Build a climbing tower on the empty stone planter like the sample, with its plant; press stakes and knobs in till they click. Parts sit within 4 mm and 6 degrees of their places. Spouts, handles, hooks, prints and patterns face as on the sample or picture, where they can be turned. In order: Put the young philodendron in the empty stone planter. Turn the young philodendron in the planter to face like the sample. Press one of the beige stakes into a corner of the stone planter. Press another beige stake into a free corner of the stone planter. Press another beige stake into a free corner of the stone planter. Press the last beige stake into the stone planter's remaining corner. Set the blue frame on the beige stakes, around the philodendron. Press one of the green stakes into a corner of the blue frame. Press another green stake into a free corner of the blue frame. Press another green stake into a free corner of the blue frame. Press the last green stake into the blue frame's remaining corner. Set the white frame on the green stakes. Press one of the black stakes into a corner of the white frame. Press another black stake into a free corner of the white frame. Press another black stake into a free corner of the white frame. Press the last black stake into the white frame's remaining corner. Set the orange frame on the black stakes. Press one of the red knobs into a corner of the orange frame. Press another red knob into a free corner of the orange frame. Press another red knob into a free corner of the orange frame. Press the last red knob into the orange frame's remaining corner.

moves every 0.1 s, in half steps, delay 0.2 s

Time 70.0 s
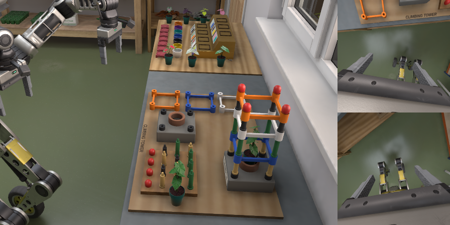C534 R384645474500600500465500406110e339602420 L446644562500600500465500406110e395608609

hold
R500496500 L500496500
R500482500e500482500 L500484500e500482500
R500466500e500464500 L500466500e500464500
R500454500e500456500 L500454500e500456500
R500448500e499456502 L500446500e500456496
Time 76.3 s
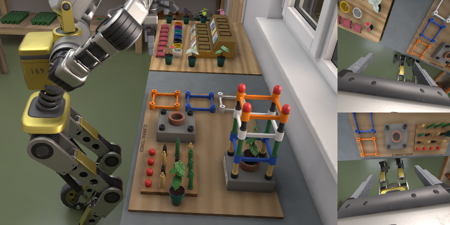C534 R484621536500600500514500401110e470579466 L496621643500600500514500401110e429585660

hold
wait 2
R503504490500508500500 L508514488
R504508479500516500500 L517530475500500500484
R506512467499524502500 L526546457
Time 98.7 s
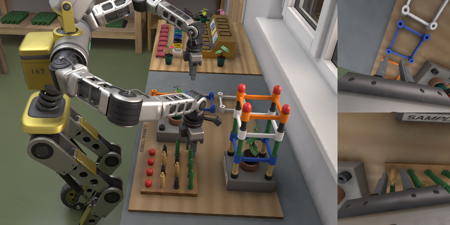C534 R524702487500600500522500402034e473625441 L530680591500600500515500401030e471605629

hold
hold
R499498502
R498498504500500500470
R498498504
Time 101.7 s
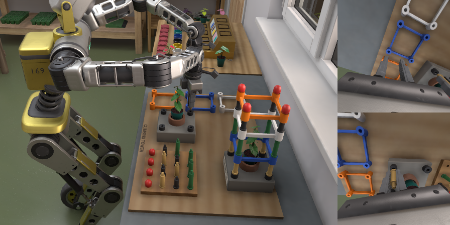C534 R526686542501600500522500402014e493617479 L530680591500600500515500401030e471605629

R500518500
R500518500
R500520500
R500524500
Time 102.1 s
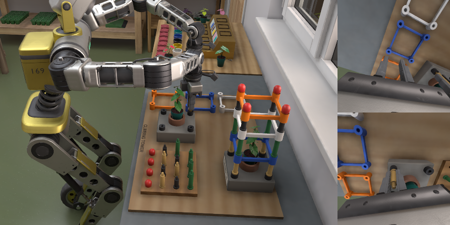C534 R526689542501600500522500402014e493618480 L530680591500600500515500401030e471605629

R500526500
R501532498
R501534498
hold
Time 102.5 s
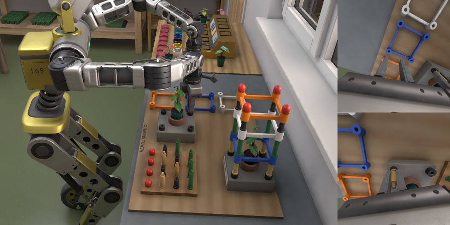C534 R526691542501600500522500402014e493620480 L529679591500600500515500401030e471605629

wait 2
R501518498
R501504498500500500500
R501502498
R501500498501500498516
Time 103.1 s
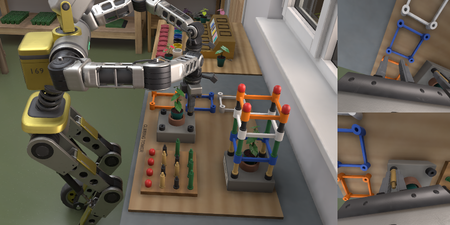C534 R526691542501600500522500402014e493620480 L530680591500600500515500401030e471605629

hold
R500498500
R499498502500500500500
R500496500
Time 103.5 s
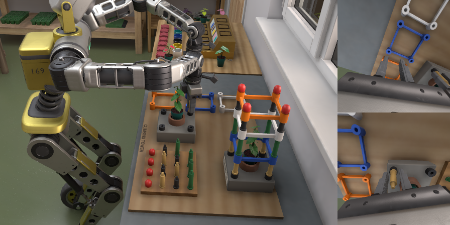C534 R526691542501600500522500402030e493620479 L530680591500600500515500401030e471605629

R500480500
R500456500
R501432494500504500500
R502418483500508500500
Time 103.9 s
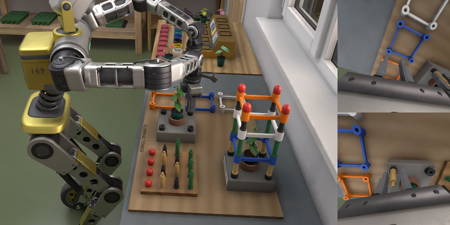C534 R526689542501600500521500402030e493619479 L530680591500600500515500401030e471605629

R500424455500518500500
R499444428499528502500e474466440
R493468416499532502500
R487486415500534500500
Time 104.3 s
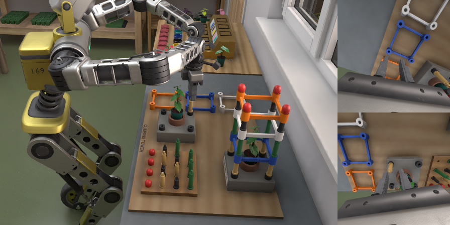C534 R526673537501600500514500401030e491612474 L530680591500600500515500401030e471605629

R478498415500536500500
R472504418499536502500
R466510422499536502500
R460514424500536500500
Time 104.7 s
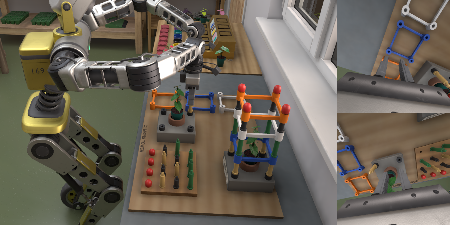C534 R523668519501600500488500401030e483609458 L530680591500600500515500401030e471605629

R456516424500536500500
R455520426499536502500e442512437
R455526426501536503500
R455530426502536501500
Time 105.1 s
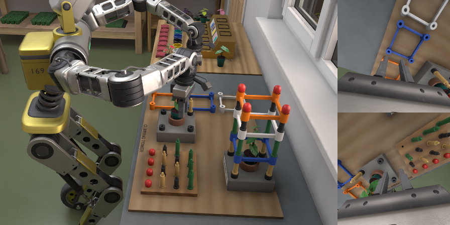C534 R515671502501600500462501408030e473612443 L530680591500600500515500401030e471605629

R457540425499536502500
R460554428499534502500
R470572440499528502500
R478584455500522500500
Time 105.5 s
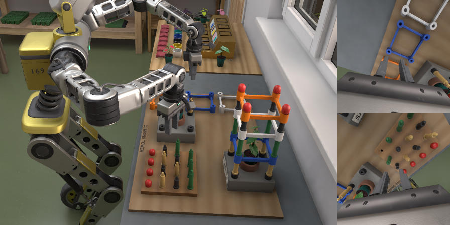C534 R505678485500600501438501422030e458618430 L530680591500600500515500401030e471605629

R488580476
R496568491
R501552498498500499500
R500538500
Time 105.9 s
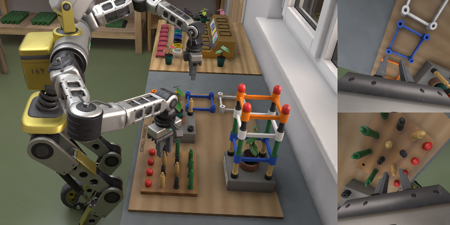C534 R499695475500600501426501433030e449624425 L530680591500600500515500401030e471605629

R500520500500500500500
hold
hold
hold
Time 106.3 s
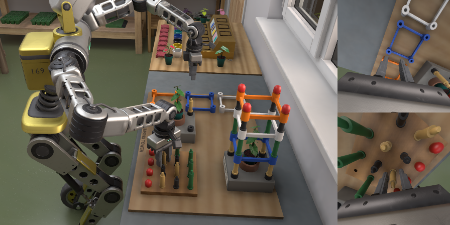C534 R499703475500600500426500433030e451626426 L530680591500600500515500401030e471605629

R500498500500500500470
hold
hold
hold
R500490500
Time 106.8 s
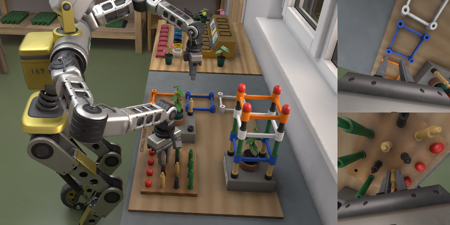C534 R500703475500600500426500433014e451626426 L530680591500600500515500401030e471605629

R500472500
R501446503e490486497
R501422503e490482497
R495408513
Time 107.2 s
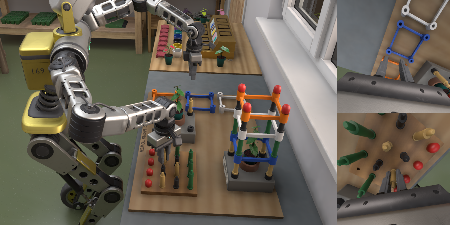C534 R500699475500600500426500433014e451626426 L530680591500600500515500401030e471605629

R490406533
R483416556
R480430575
R480444588e555454537
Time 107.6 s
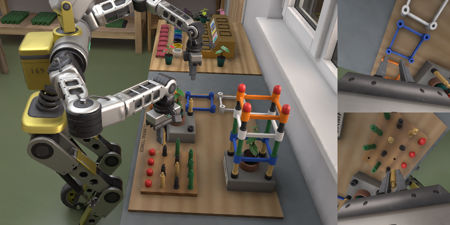C534 R498679480501600500426501433014e450622425 L530680591500600500515500401030e471605629

R481454596
R484462597
R489468602
R499474605
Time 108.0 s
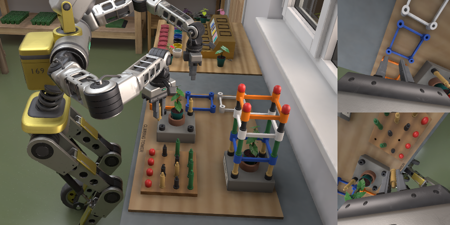C534 R494667500500600500426500433014e461612433 L530680591500600500515500401030e471605629

R507480606e563458588
R514490606e558466594
R519502604500500500500e553480599
R519526595e548498592
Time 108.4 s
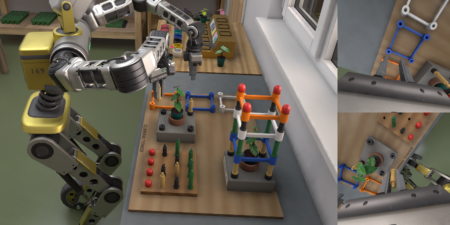C534 R494662523500600500426500433014e476603450 L530680591500600500515500401030e471605629

R519552582e541516579
R515574555e531530554
R508588524e521538529
R504580504
